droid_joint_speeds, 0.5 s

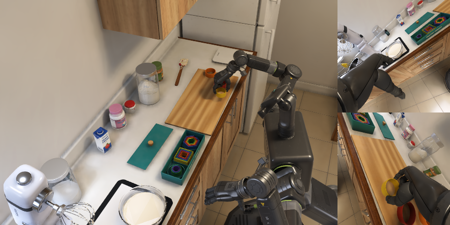R joints 105 116 -73 119 107 -75 -13, 298 -477 74, 1 0 -100, 95 31 1, 35, tips 15 12 124, 15 80 125, 7 44 66, -10 40 59, -21 40 53. L joints 139 79 -66 107 112 -112 20, 300 372 285, 0 0 -100, -94 34 0, 96, tips 15 12 123, 21 -106 124, 4 -106 125, -13 -107 122, -28 -104 102. Torso joints 204. Base. Camera 371 1023 1331, 11 -72 -69, -99 -10 -6

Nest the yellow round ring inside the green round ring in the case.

[-0.03, -0.48, 0.25, 0.29, -0.17, -0.08, 0.76, 0.79, 0.000, 0.000, 0.000, 0.000, 0.000, 0.000, 0.000, 0.002, -0.007, -0.002, 0.003, -0.004, -0.001, 0.002, -0.003, 0.00, 0.00, 0.00, 0.00, 0.00, -0.01, 0.00, 0.00, 0.000, 0.000, 0.000, 0.000, 0.000, 0.000, 0.000, 0.000, 0.000, 0.000, 0.000, 0.000, 0.000, 0.000, 0.000, -0.002, 0.000, 0.000, 0.000]
